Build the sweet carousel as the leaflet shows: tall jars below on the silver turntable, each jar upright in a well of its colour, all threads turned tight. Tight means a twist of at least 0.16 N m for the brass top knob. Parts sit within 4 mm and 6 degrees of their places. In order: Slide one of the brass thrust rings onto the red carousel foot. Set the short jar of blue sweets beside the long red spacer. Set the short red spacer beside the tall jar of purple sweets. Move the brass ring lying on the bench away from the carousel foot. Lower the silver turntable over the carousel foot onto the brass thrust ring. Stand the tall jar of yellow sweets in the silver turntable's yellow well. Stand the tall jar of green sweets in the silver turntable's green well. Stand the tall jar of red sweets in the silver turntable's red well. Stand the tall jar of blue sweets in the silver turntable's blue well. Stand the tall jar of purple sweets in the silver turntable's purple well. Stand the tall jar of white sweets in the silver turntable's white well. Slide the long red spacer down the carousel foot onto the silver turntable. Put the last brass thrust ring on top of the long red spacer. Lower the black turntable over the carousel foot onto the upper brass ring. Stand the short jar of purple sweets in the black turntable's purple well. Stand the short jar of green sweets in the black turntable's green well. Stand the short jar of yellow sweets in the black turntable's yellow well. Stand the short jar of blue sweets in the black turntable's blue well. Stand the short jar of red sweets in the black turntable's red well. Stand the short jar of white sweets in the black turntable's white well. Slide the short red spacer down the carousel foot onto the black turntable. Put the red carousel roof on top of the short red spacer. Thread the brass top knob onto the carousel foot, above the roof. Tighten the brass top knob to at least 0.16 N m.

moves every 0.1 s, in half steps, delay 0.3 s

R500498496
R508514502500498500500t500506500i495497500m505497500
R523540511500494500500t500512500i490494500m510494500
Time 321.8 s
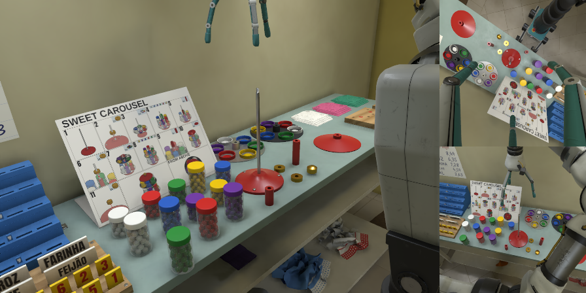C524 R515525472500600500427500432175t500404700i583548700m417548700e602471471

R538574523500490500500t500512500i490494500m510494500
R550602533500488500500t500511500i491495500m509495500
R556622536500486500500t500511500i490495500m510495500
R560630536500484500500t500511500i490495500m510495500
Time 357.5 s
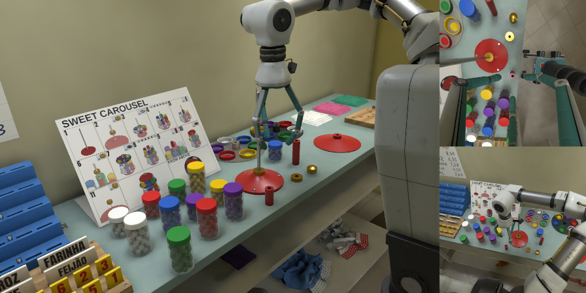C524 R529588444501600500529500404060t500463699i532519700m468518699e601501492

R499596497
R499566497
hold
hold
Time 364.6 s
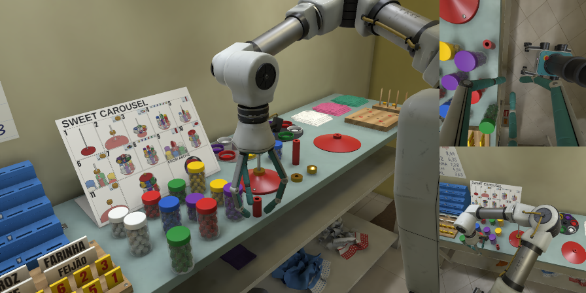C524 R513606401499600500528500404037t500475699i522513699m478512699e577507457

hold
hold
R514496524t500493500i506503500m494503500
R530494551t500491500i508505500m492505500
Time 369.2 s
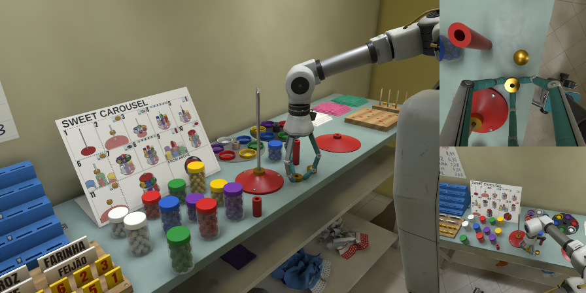C524 R552629472501600500531500405032t500477699i519511700m481511700e636528462

R511436500t500512496i482491494m519490494
R540422504500502500500m518490494
R573428513500504500500i483492494
R601444529500506500500e604510454
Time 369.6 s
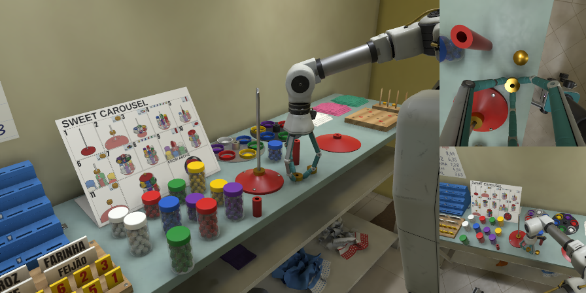C524 R553627473501600500531500405029t500479699i518509699m481511699e636528462

R611460547500508500500i483493494e602520453
R597470572500508500500e573518463
R574480594500510500500e540512478
R549498607500508500500
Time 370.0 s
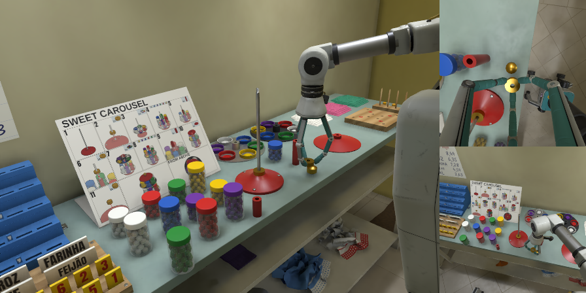C524 R563617476500600500529500404028t500479699i518510699m481511699e647527457

R530522605500508500500
R516554577
R508578547
R504576521
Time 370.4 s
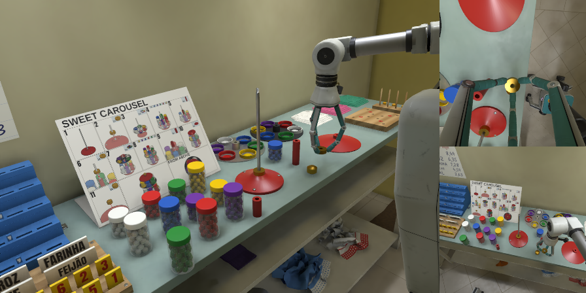C524 R575615490499600499525500403028t500479699i517510699m481511699e656529453

R501562507
R500536500e497520503
hold
Ri482494494
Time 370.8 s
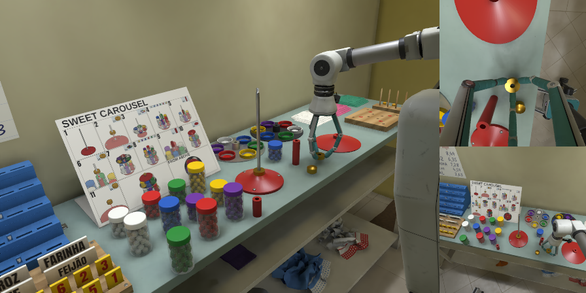C524 R577626498500600499523499403028t500479699i517510699m481511699e652531455

hold
hold
hold
Rt500505498i491496497m509495497
